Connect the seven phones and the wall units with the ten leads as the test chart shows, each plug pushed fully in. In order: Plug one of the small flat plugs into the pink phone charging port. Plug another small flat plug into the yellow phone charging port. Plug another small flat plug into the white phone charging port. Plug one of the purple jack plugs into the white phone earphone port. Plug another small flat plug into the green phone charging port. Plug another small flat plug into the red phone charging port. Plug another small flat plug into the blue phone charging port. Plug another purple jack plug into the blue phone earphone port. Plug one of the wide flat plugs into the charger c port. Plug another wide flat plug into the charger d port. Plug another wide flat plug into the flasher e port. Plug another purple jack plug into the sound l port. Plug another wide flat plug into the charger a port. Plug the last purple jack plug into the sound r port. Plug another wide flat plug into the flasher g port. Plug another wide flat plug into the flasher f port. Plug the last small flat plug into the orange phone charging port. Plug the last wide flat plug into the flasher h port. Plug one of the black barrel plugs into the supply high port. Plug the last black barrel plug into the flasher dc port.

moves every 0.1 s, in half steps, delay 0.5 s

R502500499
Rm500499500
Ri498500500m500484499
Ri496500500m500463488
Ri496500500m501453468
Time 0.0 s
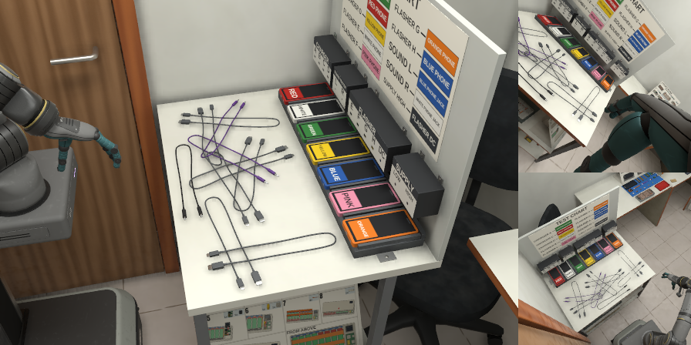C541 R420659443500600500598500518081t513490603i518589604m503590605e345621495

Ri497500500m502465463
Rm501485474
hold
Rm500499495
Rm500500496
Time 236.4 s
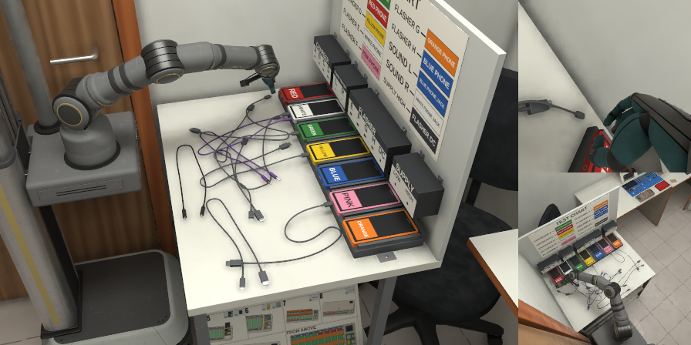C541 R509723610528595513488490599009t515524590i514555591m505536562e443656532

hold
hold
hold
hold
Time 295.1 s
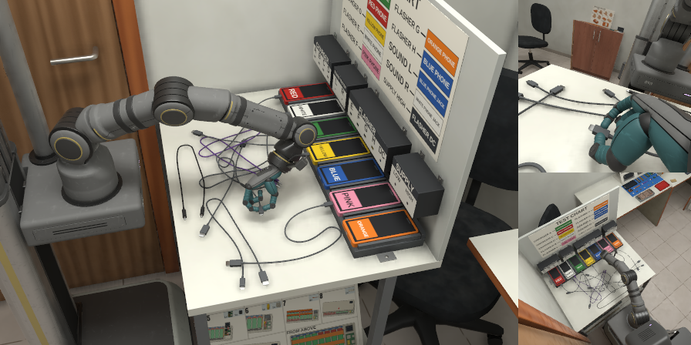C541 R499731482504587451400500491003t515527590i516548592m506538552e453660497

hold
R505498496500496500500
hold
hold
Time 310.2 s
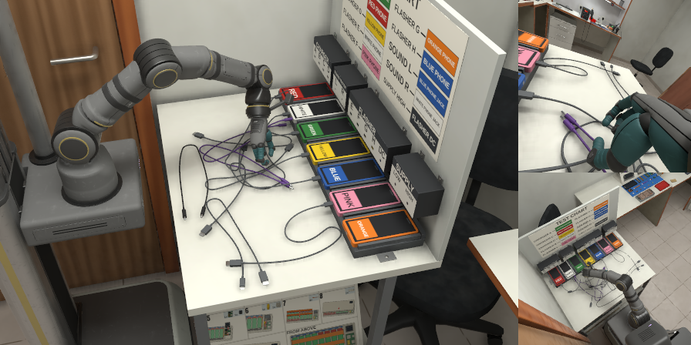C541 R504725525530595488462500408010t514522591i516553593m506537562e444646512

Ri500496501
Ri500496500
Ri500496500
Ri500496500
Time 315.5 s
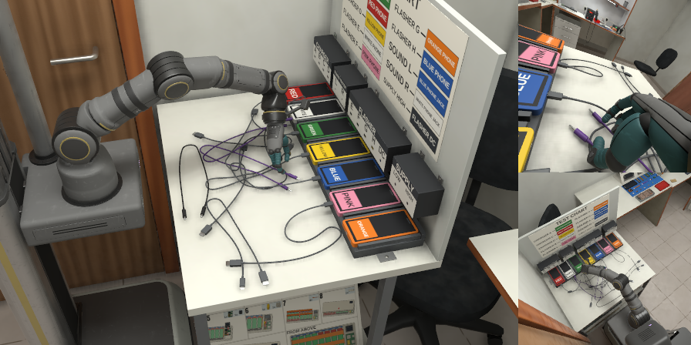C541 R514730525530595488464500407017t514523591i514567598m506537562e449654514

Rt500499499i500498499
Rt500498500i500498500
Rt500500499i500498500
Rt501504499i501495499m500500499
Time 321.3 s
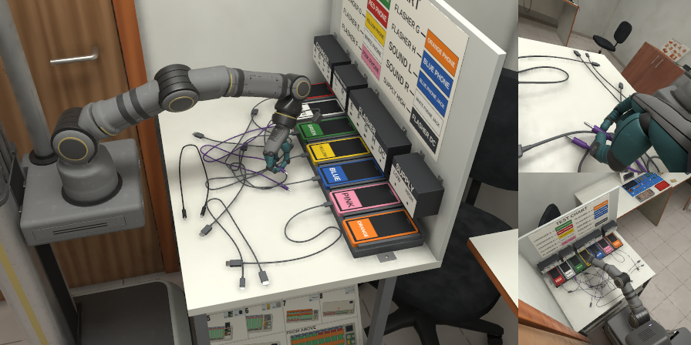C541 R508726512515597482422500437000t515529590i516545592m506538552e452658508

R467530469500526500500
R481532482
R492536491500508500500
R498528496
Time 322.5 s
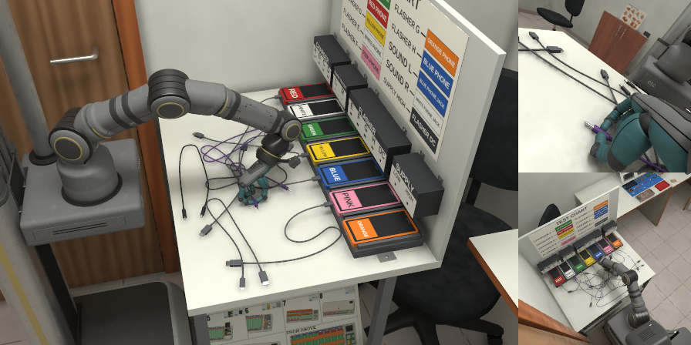C541 R494739498508597475405500470000t515529590i516545592m506538552e451656497

Rt500498500i500502500
Rt500497500i500502500
Rt500495501i499505500
Rt500493500i499510500m500499504
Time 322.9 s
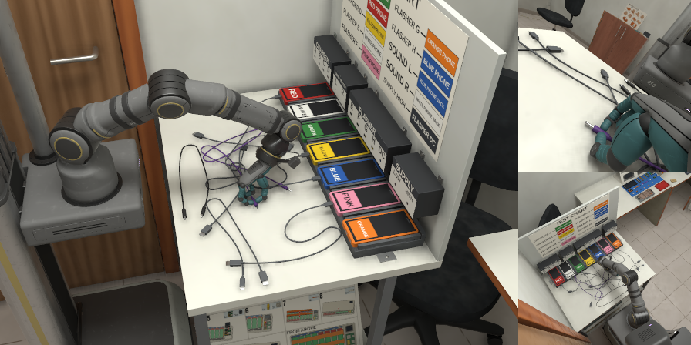C541 R494739498508597475405500470000t515529590i516545592m506538552e451656497

Rt500496500m500498506
Rm500499506
R500498500m500500505
R500490500m500501504
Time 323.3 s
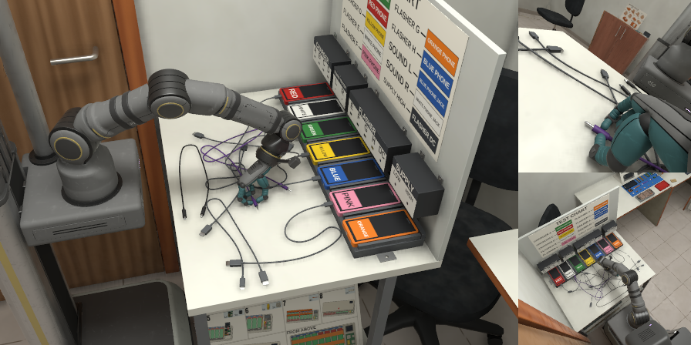C541 R494739498508597475405500470004t515526590i516548592m506538552e451656497

R500478500
R500456500
R499440498
R499446498
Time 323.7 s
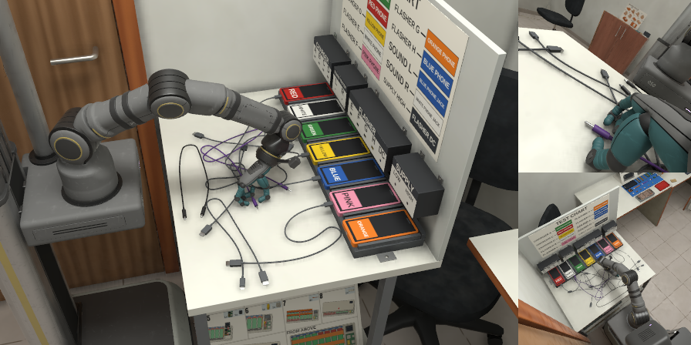C541 R494739498508597475405500470013t514521590i515557592m506536558e451656497

hold
hold
hold
hold
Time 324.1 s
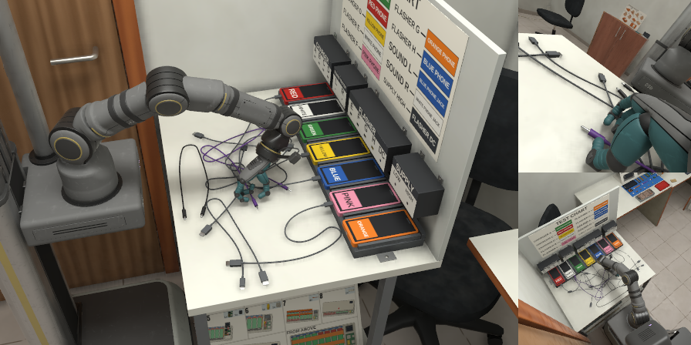C541 R494734498508597475405500470013t514521590i515557592m506537562e450654497

hold
hold
hold
hold
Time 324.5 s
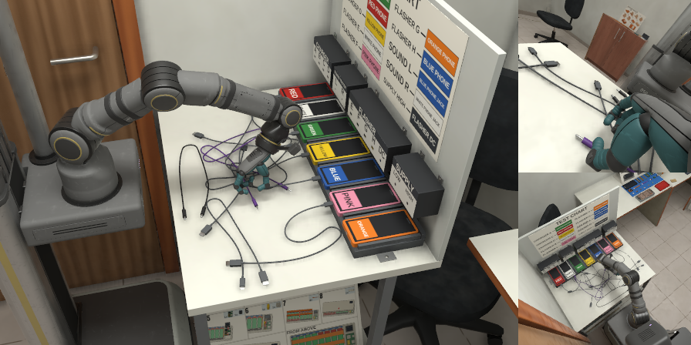C541 R494729498508597475405500470013t514521590i515557592m506537562e448651497

hold
hold
hold
hold
hold
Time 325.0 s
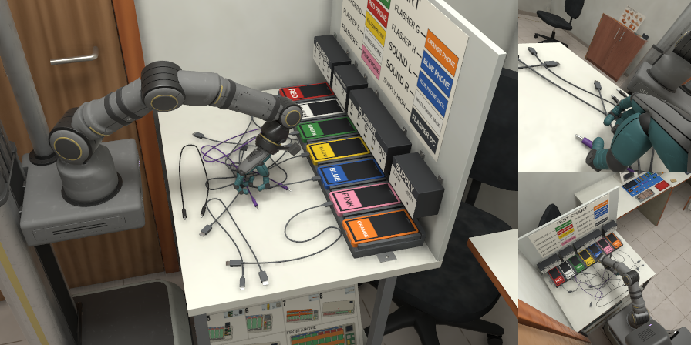C541 R494729498508597475405500470013t514521590i515557592m506537562e448651497

hold
hold
hold
hold
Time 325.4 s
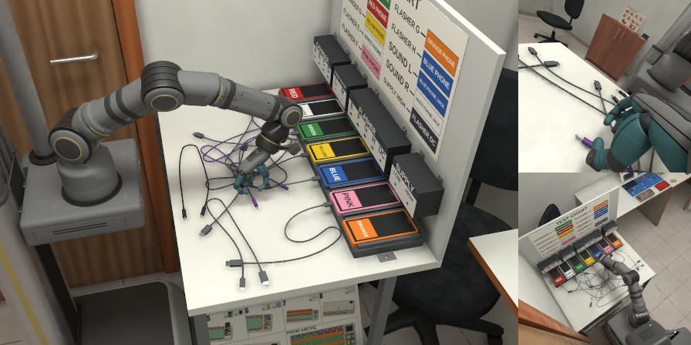C541 R494729498508597475405500470013t514521590i515557592m506537562e448651497

hold
hold
hold
hold
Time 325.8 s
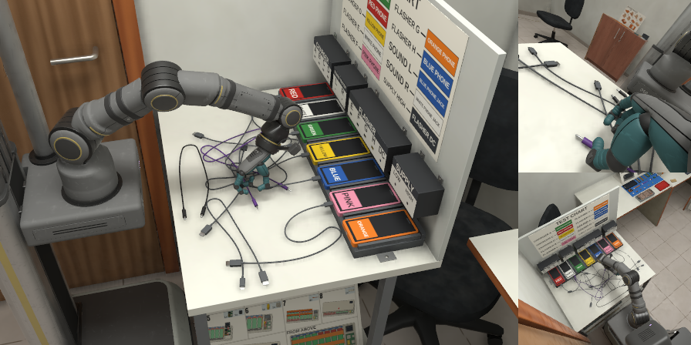C541 R494729498508597475405500470013t514521590i515557592m506537562e448651497

hold
hold
hold
hold
hold
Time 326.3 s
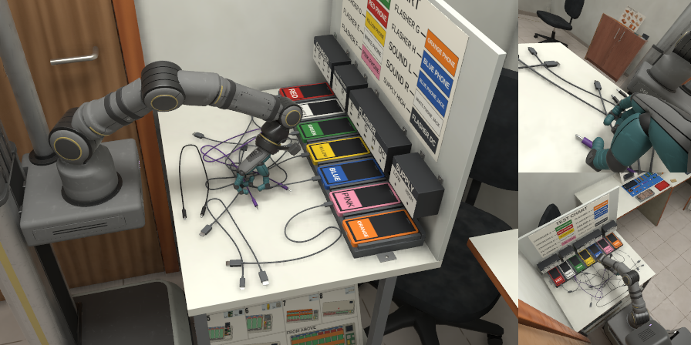C541 R494729498508597475405500470013t514521590i515557592m506537562e448651497

R503472507500490500500i500499500
R506444515500478500500t500501500
R510416528500462500500
R512408538500452500500
R515418550500444500500
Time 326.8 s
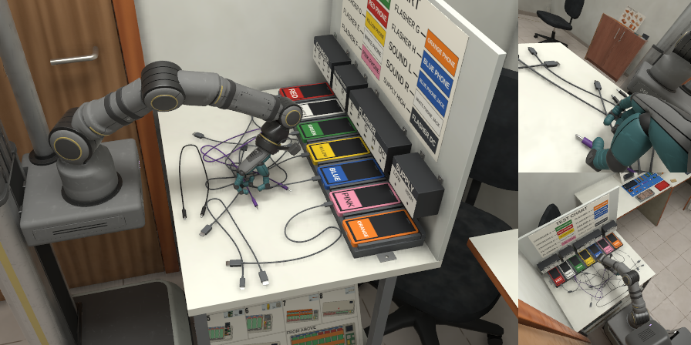C541 R494729498508597475405500470013t514521590i515557592m506537562e448651497

R517442554500442500500i500501500
R519476555498442501500
R519506555498442501500
R519540555500442500500
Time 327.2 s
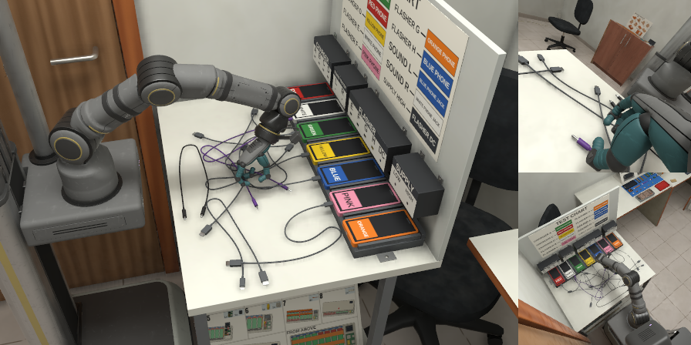C541 R495721500511597476408500460012t514522590i515556592m506537562e446647499

R518564551500446500500
R516572541500464500500
R511566530
R506544515502494499500
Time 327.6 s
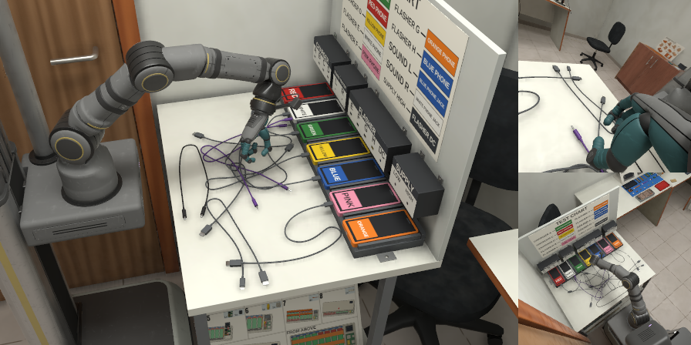C541 R498710509518597481427500431012t515522590i515557592m506537562e442642503

hold
hold
hold
hold
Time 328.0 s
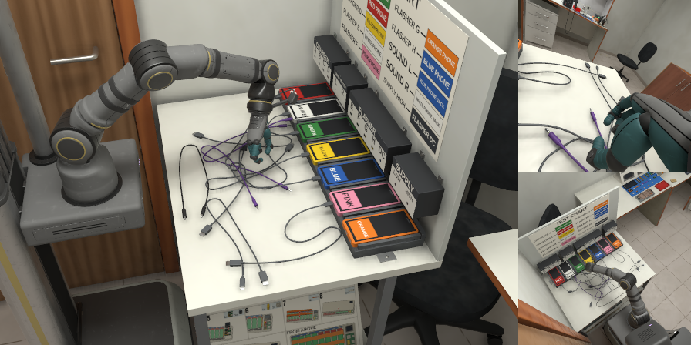C541 R502719519522597487452499412012t515522590i515557592m506537562e443644507

hold
hold
Ri502497501
Ri502496501
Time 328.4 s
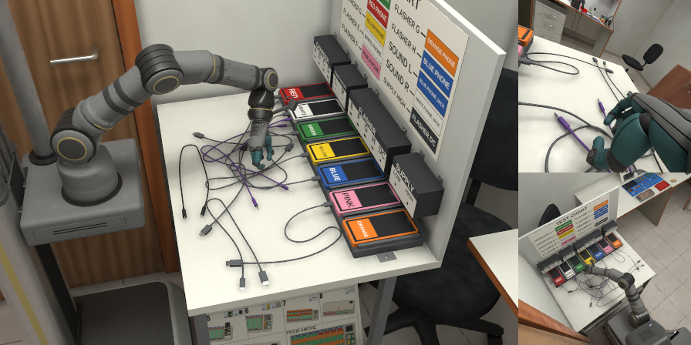C541 R502725521523597488454500411012t515522590i515557592m506537562e445647508

Ri502496501
Ri502495501
Ri502495501
Ri501495501
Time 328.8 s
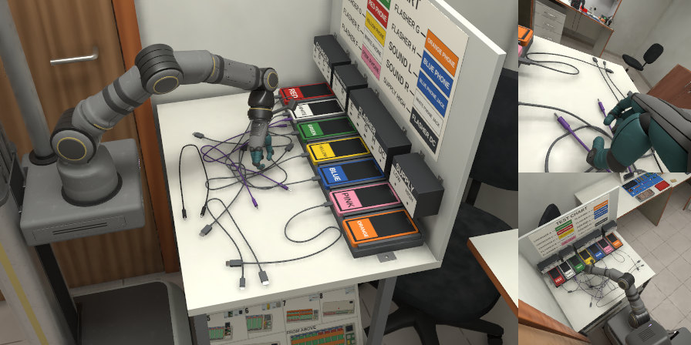C541 R502725521523597489454500411012t515522590i515557592m506537562e445647508

Ri500495501
Ri500495500
Ri500495500
Ri499495500
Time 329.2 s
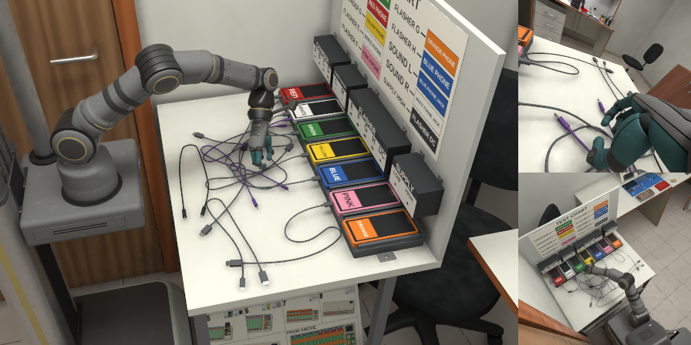C541 R502725521523597489454500411010t514522590i517552593m506537562e445647508

Ri499495500
Ri499495500
hold
Ri500499501
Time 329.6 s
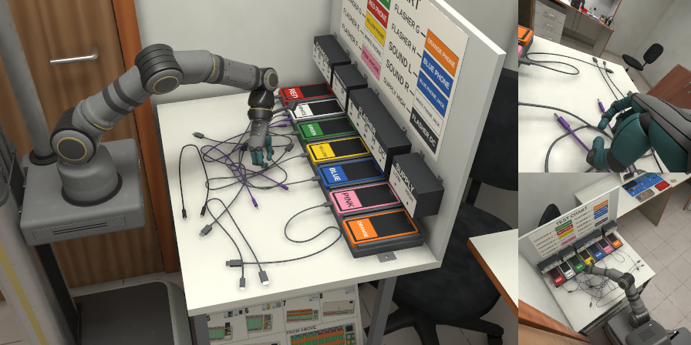C541 R502725521523597489454500411007t515522590i518546594m506537562e445647508

R500504500i500500502
R500516500i500501502
R502530499i500501502
R501536497i500502502
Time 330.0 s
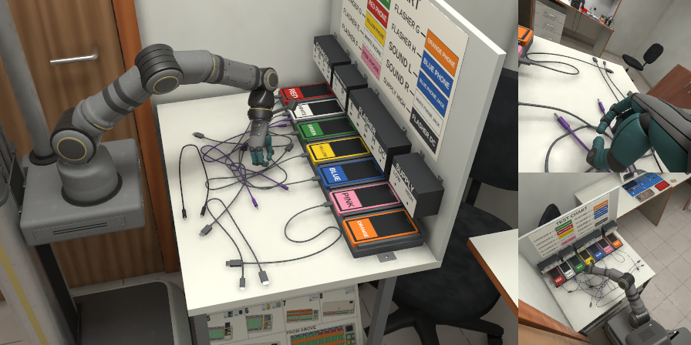C541 R502725521523597489454500411004t515522590i517540595m506537562e445647508

R501536497i500502502
R499530498i500502502
R500524500i500502502
R500522500i500502502
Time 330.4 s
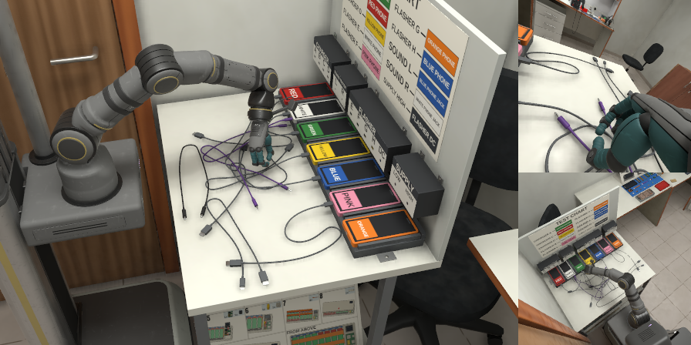C541 R502726521523597489454500411003t515522590i517539596m506537562e446647508

R504516498i500502502
R513510499i501502502
R521504498i501502502
R525500498i500503502
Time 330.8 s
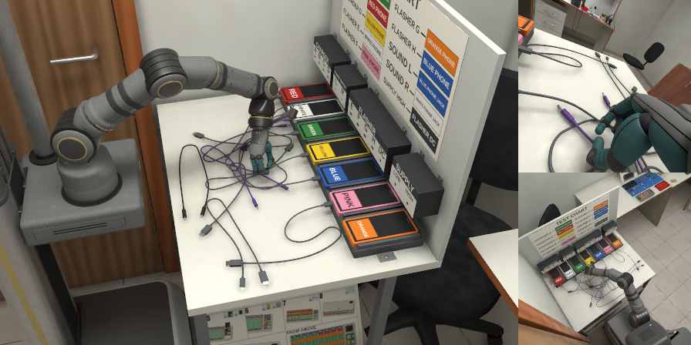C541 R503732521523597488454500411004t515522590i517542599m506537562e447650508

R527498497i500503502
R528498499i500503501
R528498499i500503501
R527500502i500502501
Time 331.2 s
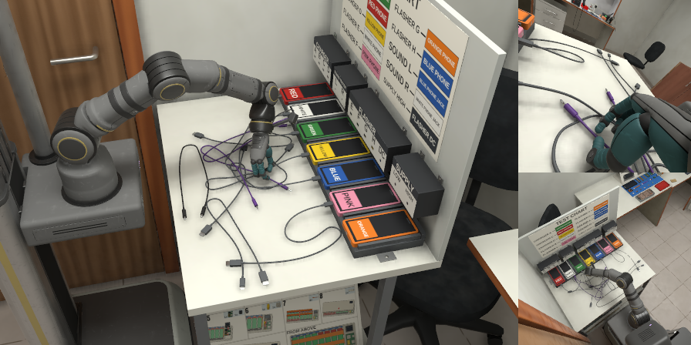C541 R504735521523597489454500411006t515522590i518545602m506537562e449653509

R526500504
R525500507
R523496508499500498500
R515492504
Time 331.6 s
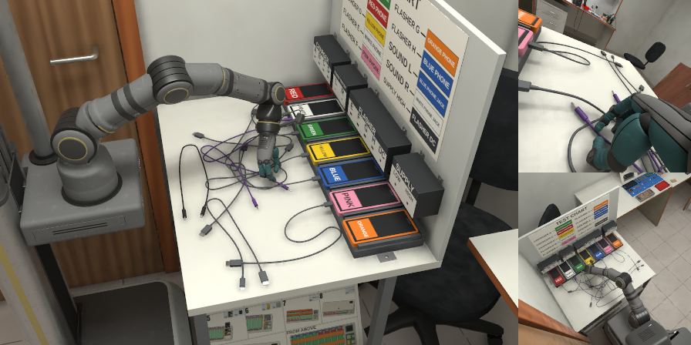C541 R508735520523597488454500411008t514522590i518548604m506537562e450655510

R509484501
R504474498
R502468499
hold
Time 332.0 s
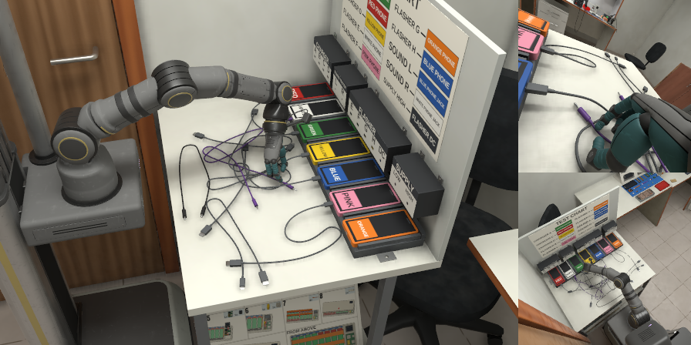C541 R513735521523597488454500411009t514522590i518550605m506537562e452659512

hold
hold
R499498498
hold
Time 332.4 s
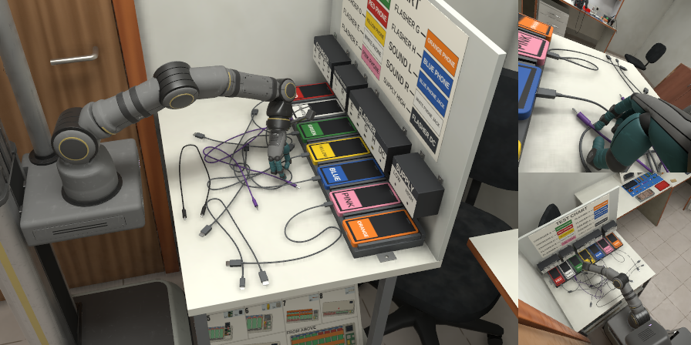C541 R514733522523597488454500411009t514522590i518550605m506537562e452659512

hold
R496494502t500501500i500506501
R493490503i496523496
R486496504499500498500i495518486
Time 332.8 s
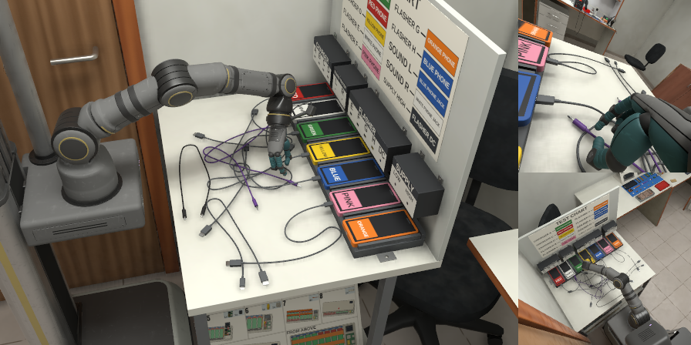C541 R514730522523597488454500411009t514522590i518550605m506537562e452658512

R485504504498500496500i496511486
R483512505498500496500i499499491
R483512505498500496500i500493497
R486510504i501489499
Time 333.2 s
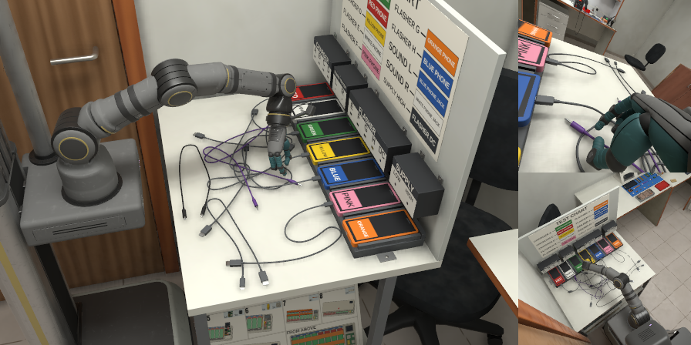C541 R514730522523597488454500411010t514523590i518554606m506537562e451657512

Rt500501500i500500499
Rt500506498i500499499m500500499
Rt500500501i500496500m500500501
Rt500498500i501495500m499500500
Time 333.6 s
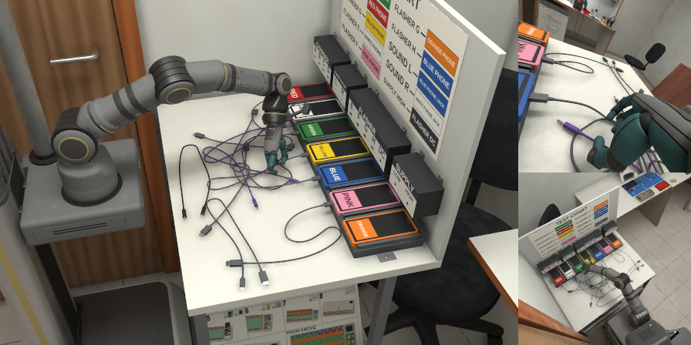C541 R512730523525596487454500411016t514523590i513567592m506537562e451656512

Rt500502499i501492498m500500498
Rt500499500i500498501m500500501
Rt500502499i500498500m500499500
Rt500498501i500501501m500500501
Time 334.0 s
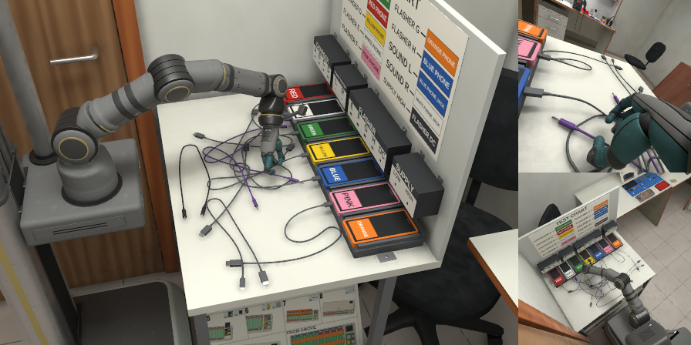C541 R510731523526596487454500411011t514526590i514561591m506537561e450655512

Rm500500501
Rt500498501i500501501
hold
hold
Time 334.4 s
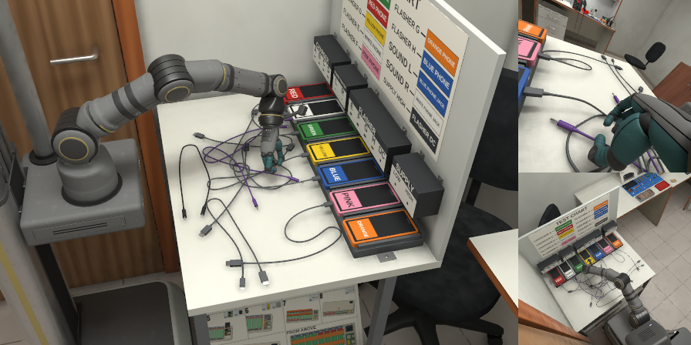C541 R510731523526596487454500411007t514526590i515554590m505537561e450655512

hold
hold
hold
hold
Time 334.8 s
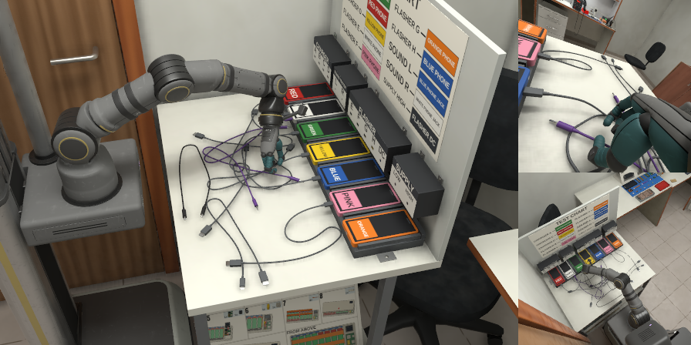C541 R510731523526596487454500411009t514524590i515555591m505536562e450655512

hold
hold
hold
hold
